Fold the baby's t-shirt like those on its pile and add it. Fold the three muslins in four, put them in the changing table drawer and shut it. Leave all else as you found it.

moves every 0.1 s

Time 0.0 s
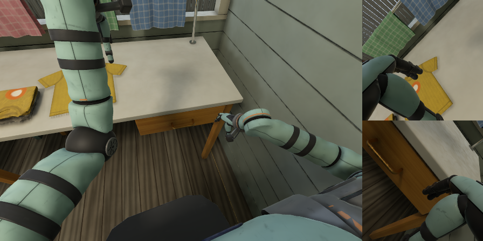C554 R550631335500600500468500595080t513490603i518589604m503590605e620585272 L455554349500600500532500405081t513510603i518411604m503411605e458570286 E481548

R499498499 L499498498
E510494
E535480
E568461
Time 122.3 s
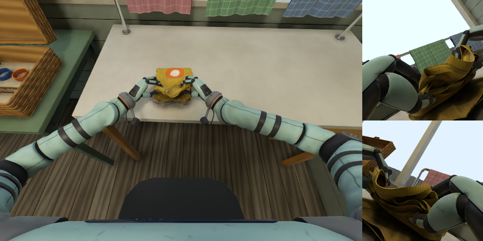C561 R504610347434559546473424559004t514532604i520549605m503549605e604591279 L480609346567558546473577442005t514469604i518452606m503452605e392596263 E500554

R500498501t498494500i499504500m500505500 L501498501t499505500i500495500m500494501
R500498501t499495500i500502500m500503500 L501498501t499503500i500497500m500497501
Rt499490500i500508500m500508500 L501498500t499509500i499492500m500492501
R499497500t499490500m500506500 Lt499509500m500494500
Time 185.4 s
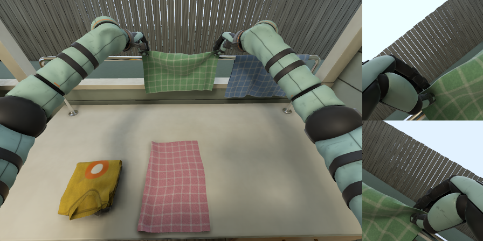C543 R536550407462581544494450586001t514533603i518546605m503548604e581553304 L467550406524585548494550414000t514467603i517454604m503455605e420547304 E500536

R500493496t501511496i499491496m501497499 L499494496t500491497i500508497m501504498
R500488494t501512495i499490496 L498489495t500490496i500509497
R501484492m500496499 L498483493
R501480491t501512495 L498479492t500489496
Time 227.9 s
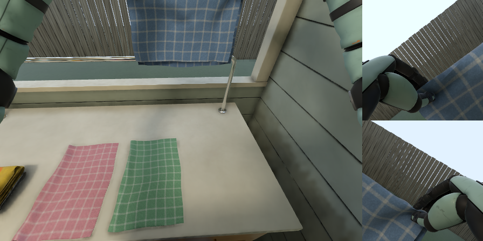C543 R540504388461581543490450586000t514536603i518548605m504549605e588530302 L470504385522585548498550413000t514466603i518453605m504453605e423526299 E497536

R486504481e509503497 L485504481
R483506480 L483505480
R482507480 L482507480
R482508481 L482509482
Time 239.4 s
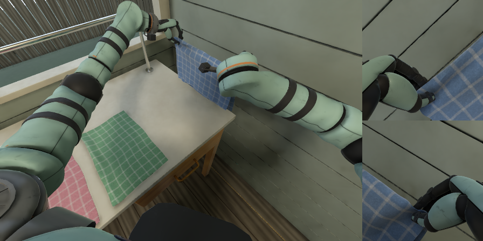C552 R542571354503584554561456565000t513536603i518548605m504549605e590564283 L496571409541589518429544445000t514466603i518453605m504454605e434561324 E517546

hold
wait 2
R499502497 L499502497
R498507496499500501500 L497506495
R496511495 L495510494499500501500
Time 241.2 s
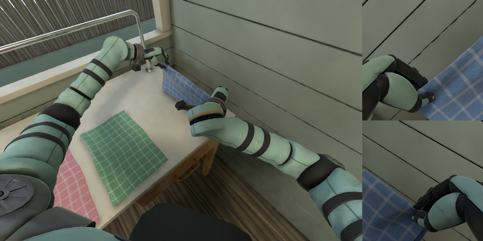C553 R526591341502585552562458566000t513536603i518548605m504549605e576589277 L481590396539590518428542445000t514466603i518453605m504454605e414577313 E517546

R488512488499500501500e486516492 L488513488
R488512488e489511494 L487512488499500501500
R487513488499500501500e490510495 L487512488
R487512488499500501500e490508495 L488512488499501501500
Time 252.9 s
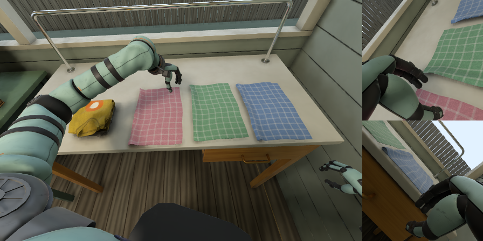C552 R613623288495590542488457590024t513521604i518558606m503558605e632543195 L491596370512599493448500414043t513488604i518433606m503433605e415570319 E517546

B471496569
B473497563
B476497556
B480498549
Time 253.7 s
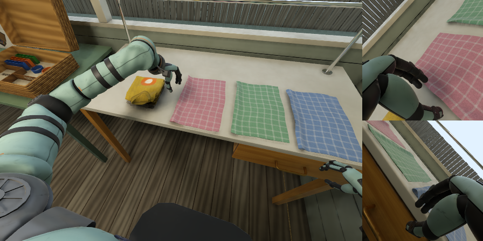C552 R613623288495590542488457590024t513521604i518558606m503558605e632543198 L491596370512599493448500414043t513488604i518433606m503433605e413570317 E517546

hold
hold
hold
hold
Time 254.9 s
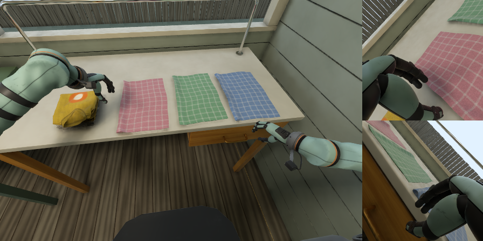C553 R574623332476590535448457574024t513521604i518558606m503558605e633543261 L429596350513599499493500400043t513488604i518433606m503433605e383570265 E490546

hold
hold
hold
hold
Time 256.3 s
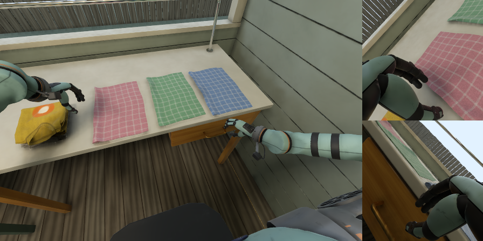C552 R559635342468588535441452565026t513520604i518559606m503559605e628558276 L415596340513599501505500400043t513488604i518433606m503433605e380570251 E483546

R494521504
R494521505501500501500
R493521505
R492520505
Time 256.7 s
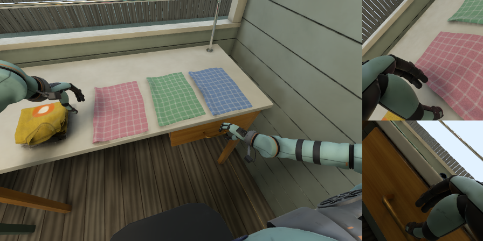C552 R556645344466587537442450564027t513519604i518559606m503559605e625570277 L415596340513599501505500400043t513488604i518433606m503433605e380570251 E483546

R493519506
R493518507
R493516508
R494512506
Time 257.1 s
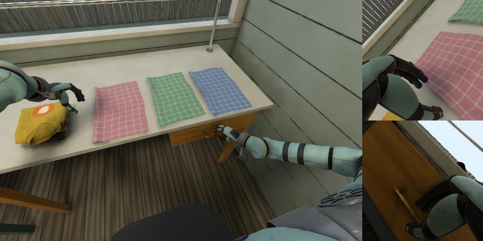C552 R553653347466587537442450564027t513519604i518559606m503559605e621579279 L415596340513599501505500400043t513488604i518433606m503433605e380570251 E483546

R496508504
R498504502
hold
hold
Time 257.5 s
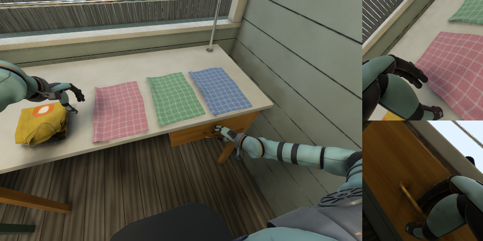C552 R552656349466587537442450564027t513519604i518559606m503559605e619581280 L415596340513599501505500400043t513488604i518433606m503433605e380570251 E483546

Rt500503500i500496500m500497500
Rt500505500i500493500m500495500
Rm500495500
Rt500504500i500493500m500495500
Rt500504500i500493500m500495500
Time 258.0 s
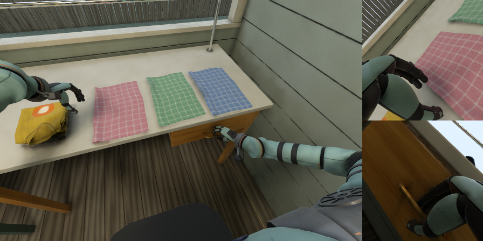C552 R552656349466587537442450564016t513524604i518552606m503554605e619581280 L415596340513599501505500400043t513488604i518433606m503433605e380570251 E483546

Rt500504500i500493499m500495500
Rt500504500i500496499m500495500
Rt500504500i500498499m500495500
Rt500504500m500495500
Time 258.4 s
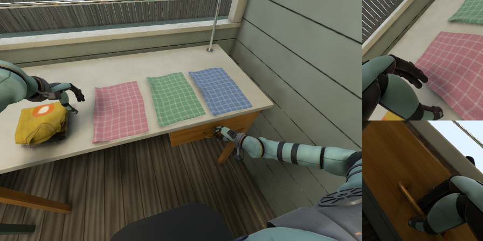C552 R552656349466587537442450564006t513529604i518548606m503547605e619581280 L415596340514599501505500400043t513488604i518433606m503433605e380570251 E483546

Rt500504500m500495500
Rt500504500m500496500
Rt500505500
Rt500505499i500495499m500498499
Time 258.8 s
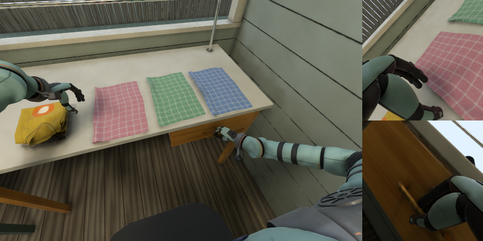C552 R552656349466587537442450564000t513533605i518549606m503542606e619581280 L415596340513599501505500400043t513488604i518433606m503433605e380570251 E483546

Rt502516493i499487495m500495497
Rt502522489i499482492m501493496
Rt501517491i499485493m501495497
Rt501518491i500484493
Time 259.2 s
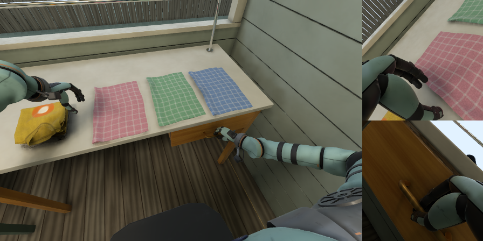C553 R552657349466587537442450565000t514536603i518546605m505539603e619581280 L415596340513599501505500400043t513488604i518433606m503433605e380570250 E483546

Rt501521489i500483492m500495497
Rt501524487i497482491
Rt501526485i495481490m500495497
hold
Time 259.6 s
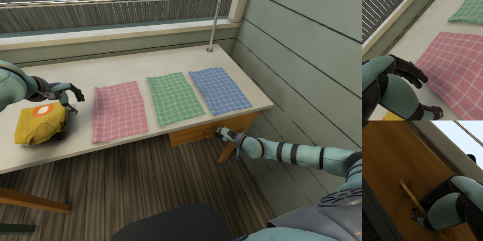C553 R552657349466587537442450565000t514537603i517545605m504536602e619582280 L415596340513599501505500400043t513488604i518433606m503433605e380570250 E483546

Ri499480490
R500494495t501525486
R502494491
R503495486
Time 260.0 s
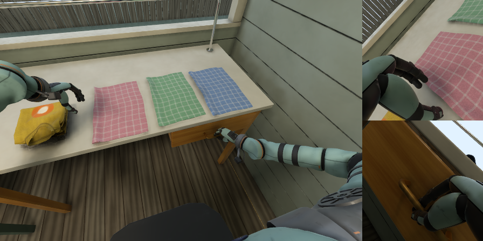C553 R552657347466587537442450565000t514538602i518546605m503535602e619581278 L415596340513599500505500400043t513488604i518433606m503433605e380570250 E483546

R504495483i498478489
R505494480
R505495479
R505495480t501525486i498478488m501495497
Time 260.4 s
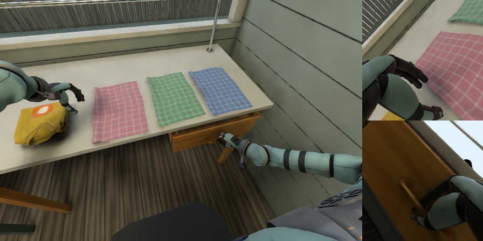C553 R554657341466587537442450565000t514538603i518546605m503535602e622580275 L415596340513599501505500400043t513488604i518433606m503433605e380570250 E483546

R505495479
R505495479e506492494
R505495479e506491495
R505495480
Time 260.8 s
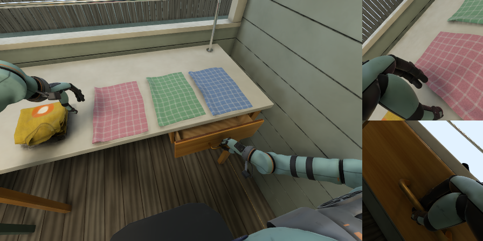C553 R557657332466587537442450565000t514537603i518545605m504535602e624577271 L415596340513599501505500400043t513488604i518433606m503433605e380570250 E483546

R505495479
R505495479
R505495479
R505495478t500525486i498479489
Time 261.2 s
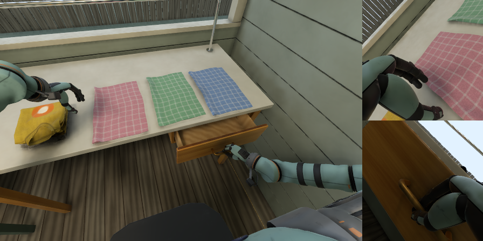C553 R559657325466587537442450565000t514537603i518545605m504535602e626575268 L415596340513599501505500400043t513488604i518433606m503433605e380570250 E483546

R505495479
R505495479
R505496479
R505496479
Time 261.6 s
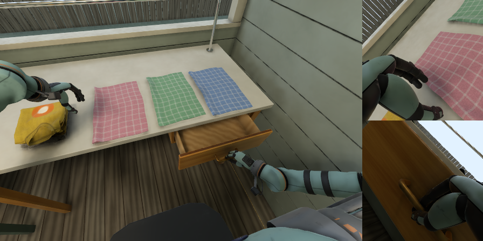C553 R562657317466587537442450565000t514537603i518545605m504535602e628573265 L415596340513599501505500400043t513488604i518433606m503433605e380570250 E483546

R505496479
R505496478
R505496478
R504496479t499524487m500494496
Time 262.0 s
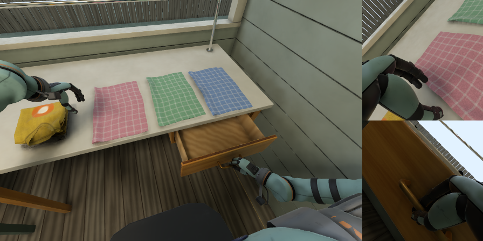C553 R564657310466587537442450565000t514537603i518545605m504535602e630571261 L415596340513599501505500400043t513488604i518433606m503433605e380570250 E483546

R504496479
R504496480
R504496481
R503496484
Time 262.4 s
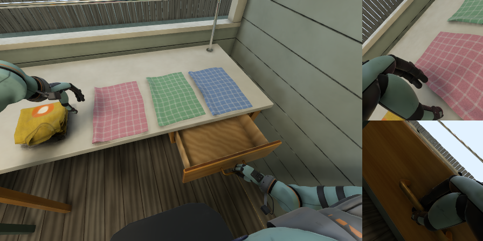C553 R566657303466587537442450565000t514537603i518545605m504535602e631569259 L415596340513599501505500400043t513488604i518433606m503433605e380570250 E483546

R502496488
R500496492
hold
hold
hold
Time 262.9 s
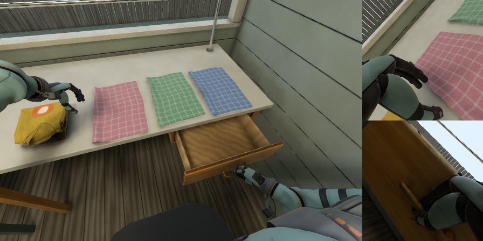C553 R566657302466587537442450565000t514537603i518545605m504535602e631569258 L415596340513599501505500400043t513488604i518433606m503433605e380570250 E483546

R500496494
R501496491
R501496489
R502496487
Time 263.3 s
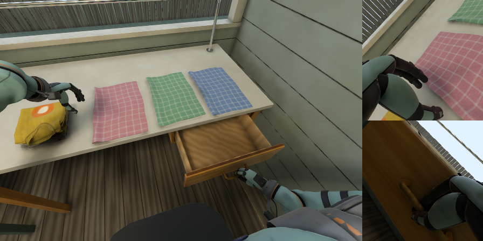C553 R567657300466587537442450565000t514537603i518545605m504535602e631568257 L415596340513599501505500400043t513488604i518433606m503433605e380570250 E483546

R502496485
R503496484
R503496484t498524487
R502496484
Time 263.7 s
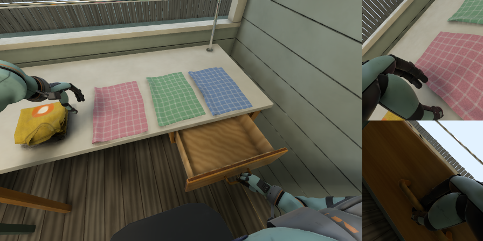C553 R569657294466587537442450565000t513537603i518545605m504535602e632567255 L415596340513599501505500400043t513488604i518433606m503433605e380570250 E483546

R503496484
R503496485
R502497485
R502497486
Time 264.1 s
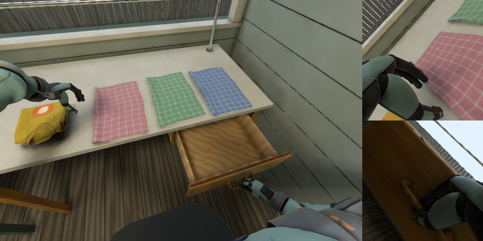C553 R570657290466587537442450565000t513537603i518545605m504535602e632567253 L415596340513599501505500400043t513488604i518433606m503433605e380570250 E483546

R502496488
R501496490
hold
hold
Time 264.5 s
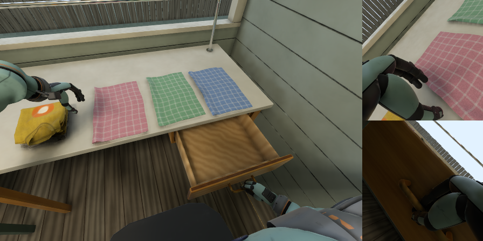C553 R571657287466587537442450565000t513537603i518545605m504535602e632566252 L415596340513599501505500400043t513488604i518433606m503433605e380570251 E483546

hold
Rt498513495i499489496m500497498
Rt500499500i500499500m500499500
Ri500501500m500501500
Rt500499499i500501499m500502499
Rt499499499i500501499m500502499
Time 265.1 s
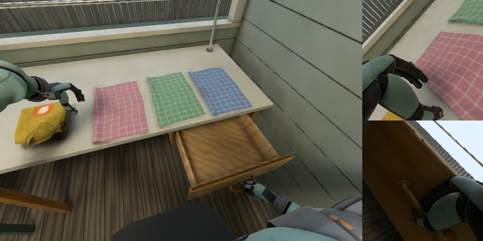C552 R571657287466587537442450564000t514535603i518548605m504537602e633566253 L415596340513599501505500400043t513488604i518433606m503433605e380570251 E483546

Rt499497500i500501500m500503500
Rt498489501i500508500m501516503
Rt499485501i500514499m501522502
Rt499489501i500514499m500518501
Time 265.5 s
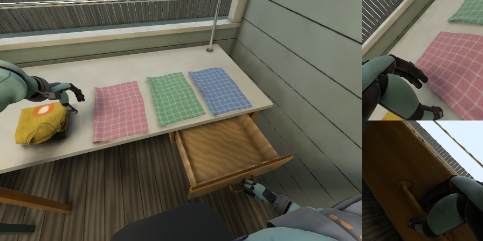C552 R571657287466587537442450564020t513524604i518558605m505555604e633566253 L415596340513599501505500400043t513488604i518433606m503433605e380570251 E483546

Rt500494501i500505500m499509501
Ri500499501m499502501
Rt500499500
R500499499t500499500i500498500
hold
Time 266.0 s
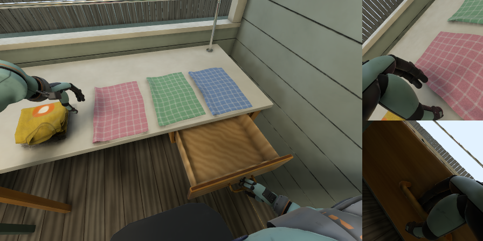C552 R571657287466587537442450564027t513520604i518560605m504559605e633566253 L415596340513599501505500400043t513488604i518433606m503433605e380570251 E483546

hold
R502491495
R505482491t500499500i500501500m500501500
R508475490
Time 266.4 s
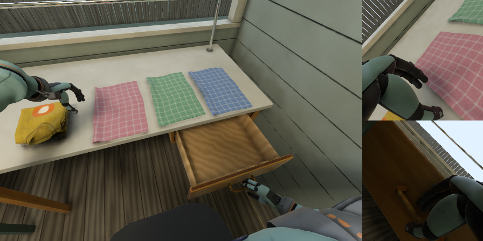C552 R572652285466587537442450564028t513519605i518560605m504560605e633562253 L415596340513599501505500400043t513488604i518433606m503433605e380570251 E483546

R512470491501500500500t500498500i500502500m500502500
R519466497501499497500
R526464503501498494500t500498500i500502500m500502500
R531465508501498491500t500498500
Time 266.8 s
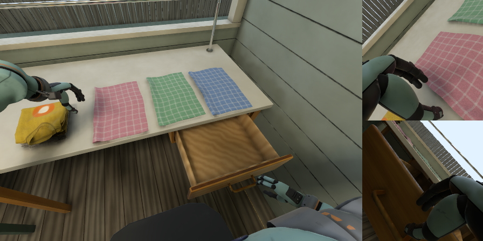C552 R580639284470588537439453563031t513518605i518562605m504561605e633544260 L415596341513599501505500400043t513488604i518433606m503433605e380570251 E483546

R532466510502497489500t500497500i500502500m500502500
R523468508502497489500t500498500
R512471506502498490500t500498500i500502500m500502500
R503473509502498492500
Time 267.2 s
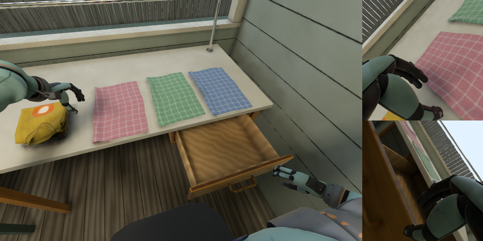C552 R591625288484591537428463560036t512515605i518564605m504564605e624524275 L415596340513599501505500400043t513488604i518433606m503433605e380570251 E483546

R496473514502498493500t500498500i500502500m500502500
R490475520503498493500
R486476527503498494500t500498500i500502500m500502500
R483477535502497495500e474470507
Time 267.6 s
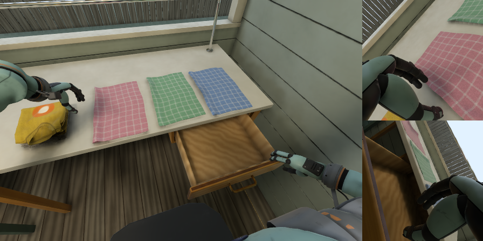C552 R587614299492592539423469556040t512513605i518566605m504566605e613512284 L415596340513599501505500400043t513488604i518433606m503433605e380570251 E483546

R480478540502497495500t500498500m500502500e481471495
R479481542502498495500i500501500e490477487
R480484541502499496500i500501500e499486484
R483487535502499497500e506495485
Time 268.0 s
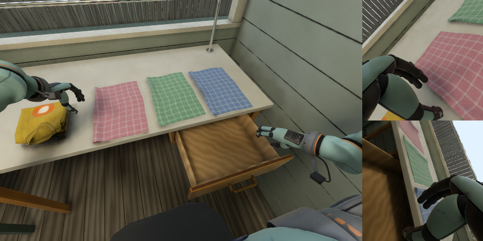C552 R579608316497591541420473553043t512512605i518567605m504567605e607501280 L415596340514599501505500400043t513488604i518433606m503433605e380570251 E483546

R487490526e510502488
R493494514e509504493
R498497504501500500500
hold
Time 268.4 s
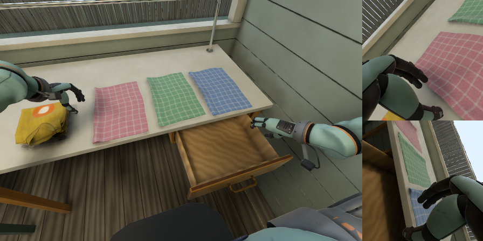C552 R575606323498591542419474553043t512512605i518567605m504567605e610502276 L415596340513599501505500400043t513488604i518433606m503433605e380570251 E483546

hold
hold
R500498502501501501500
R501497509503503502500
R502496518505507505500
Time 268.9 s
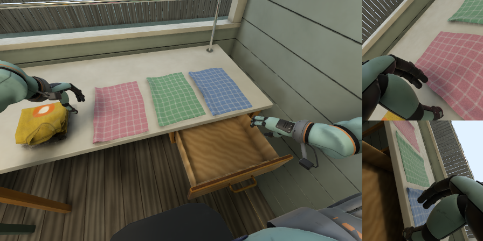C552 R575605325498590544421472554043t512512605i518567605m504567605e611503276 L415596340514599501505500400043t513488604i518433606m503433605e380570251 E483546

R503494527507511508500
R504493536509515510500
R505492543510519513500
R506493548509522516500
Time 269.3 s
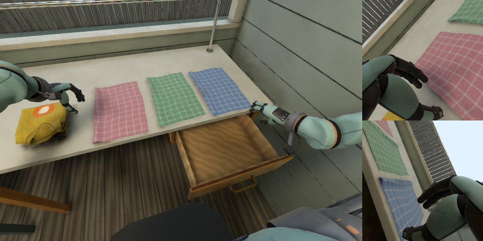C552 R577603339495585553436457563043t512512605i518567605m504567605e619514276 L415596340514599501505500400043t513488604i518433606m503433605e380570251 E483546

R506495551507525519500
R504499551504527522500e519561506
R499505550500528525500e511566513
R489512548495526527500e501570520
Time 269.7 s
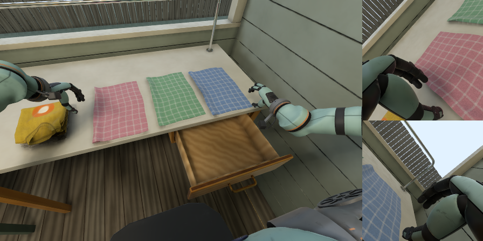C552 R579602362492578562479438576043t512512605i518567605m504567605e627538278 L415596340513599501505500400043t513488604i518433606m503433605e380570251 E483546

R475519543489523530500e490572525
R457524536483519532500e478572530
R436524528478513533500e465567534
R419521523477505528500e452560539
